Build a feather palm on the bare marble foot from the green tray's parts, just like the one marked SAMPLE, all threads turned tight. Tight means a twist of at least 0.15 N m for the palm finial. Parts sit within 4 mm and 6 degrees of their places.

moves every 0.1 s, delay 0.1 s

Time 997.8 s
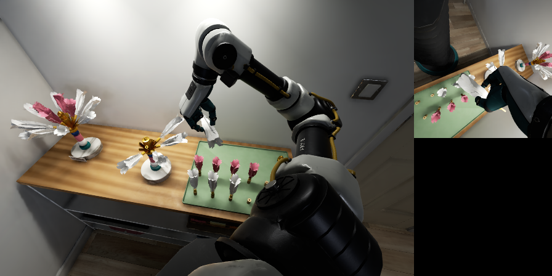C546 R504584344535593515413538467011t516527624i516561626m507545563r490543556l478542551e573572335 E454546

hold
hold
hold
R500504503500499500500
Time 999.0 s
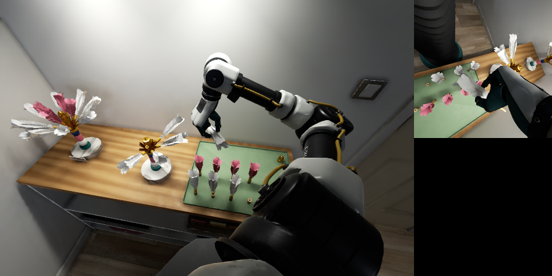C546 R511612363534593513418537456011t516527624i516561626m507545563r490543556l478542551e579576329 E454546

R518544527499495502500
R520545525500495502500
R521546523500495502500
R522545521501496503500
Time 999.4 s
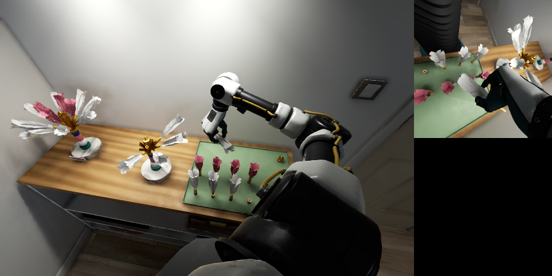C546 R520631374530594514420533450011t516527624i516561626m507545563r490543556l478542551e579583326 E454546

R523546519501496503500
R523547515501496503500
R522548512501496504500
R521550508501496504500
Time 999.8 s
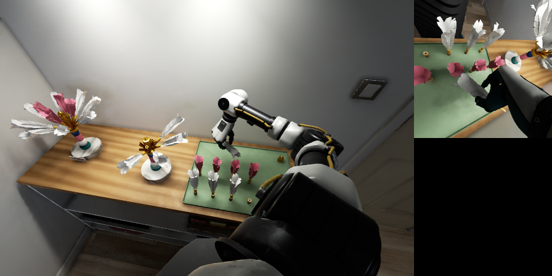C546 R530652381525596516421529446011t516527624i516561626m507545563r490543556l478542551e577592323 E454546

R519549505501496504500
R515546502501497503500
R511541500501497502500
R507534498501498501500
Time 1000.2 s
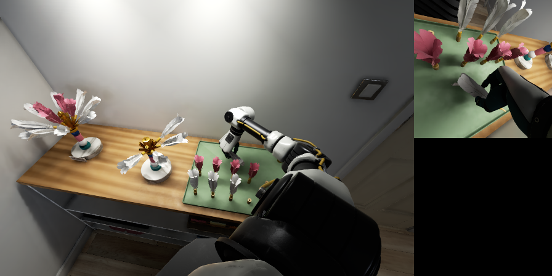C546 R536672383519597517422526442011t516527624i516561626m507545563r490543556l478542551e571602319 E454546

R503524499501499501500
R501516499
R499510499
R499504499
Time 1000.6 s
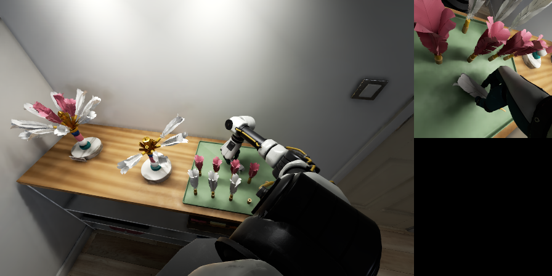C546 R537681383518597518423525442011t516527624i516561626m507545563r490543556l478542551e567606318 E454546

R499501499
hold
hold
Rt501508498i501492497
Rt500503499i500497499
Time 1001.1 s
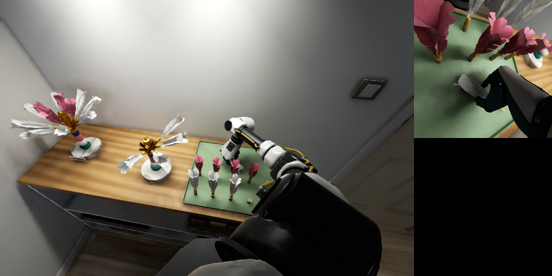C546 R537682383518597519423526442011t516527624i516561626m507545563r490543556l478542551e566606318 E454546

R500499499t500499500i500501500
Rt500497500i500503500
Rt500495500i500505500
Rt500493500i500511500m500498503r500498504l500499504
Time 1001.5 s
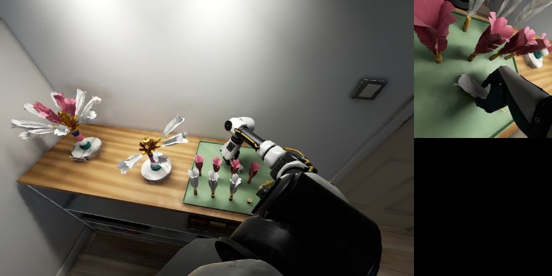C546 R537682383518597518423525442015t516524624i516563625m507545563r490543556l478542551e566606318 E454546

Rm500499506r500499503l500499503
Rt499500500i499508500r500498507l501498506
Ri499506500m500500506r500499504l500499503
R499496499m499500506r500500504
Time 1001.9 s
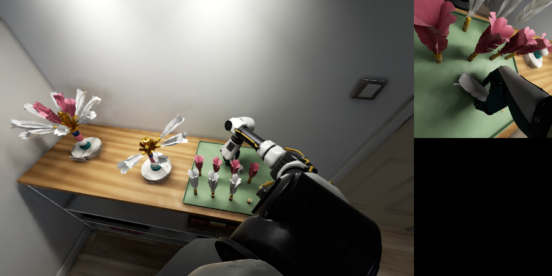C546 R537682383518597518423525442022t515520624i515571625m507544569r490541562l478540556e566606318 E454546

R499491499r500500502l500500502
R500485499501500501500i499501500r500500502
R500481499501500502500i500498500m500500501r500500502
R500482502503499505500r500500502l501500502
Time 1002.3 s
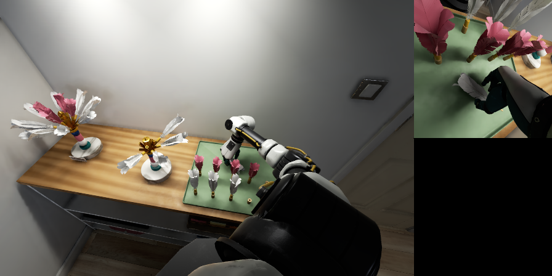C546 R537678383517597519423525442023t515521624i515575625m506544574r490541564l478539558e571603318 E454546

R499485504505499509500r500499501
R498490506508498513500i500498500r500499501
R496493508510498515500
R495496509511498516500
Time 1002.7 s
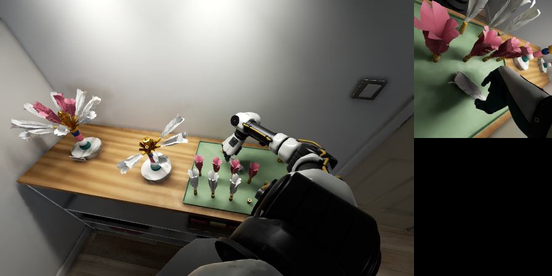C546 R536673386500596529420518442022t515521624i515573625m506543574r490540566l479539559e579595318 E454546

R495497509511498517500
R496498509512498516500
R496499508512499516500
R495499507512499516500
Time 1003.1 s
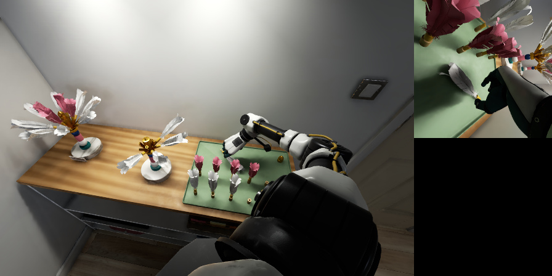C546 R534672390481588542419510442021t515521624i515572625m506543574r490540566l479539559e583591318 E454546

R495499506513499516500
R495499505512500514500
R496499503511500512500
R496498502508500509500
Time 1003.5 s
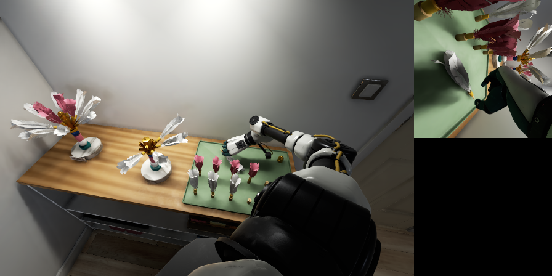C546 R531672394463574556418502443021t515521624i515572625m506543574r490540566l479539559e583591317 E454546

R497498501506500506500
hold
hold
hold
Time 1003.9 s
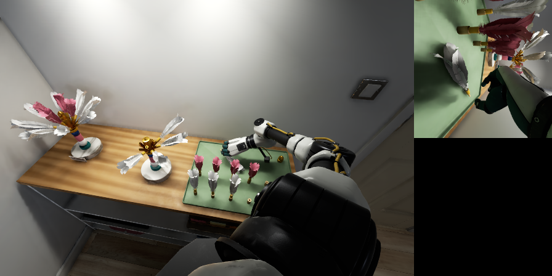C546 R530672395458567561418500443021t515521624i515572625m506543574r490540566l479539559e583592317 E454546

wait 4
R499497498
hold
hold
hold
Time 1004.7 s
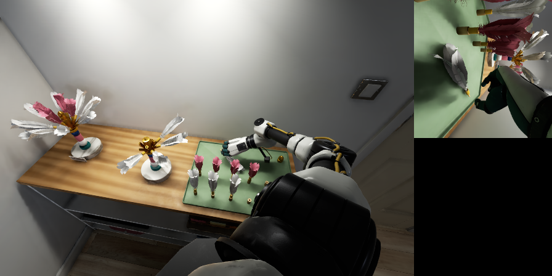C546 R530672394458567561418500443021t515521624i515572625m506543574r490540566l479539559e583592317 E454546

R498502500t500504500i500496500
R496507501500501500500
R494513503500502500500i500496500
R493517505500502499500t500503500i500496500
R493518506499502499500t500503500i500496500
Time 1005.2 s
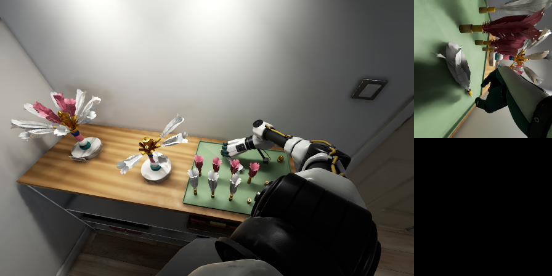C546 R529676396459567562417500444016t515525624i515569625m506543574r490540566l479539559e578598316 E454546

R493516505t500500501i500499500
R495511503t500503499i500496499
R497506501t500501500i500499500
R499501500t500503499i500496499
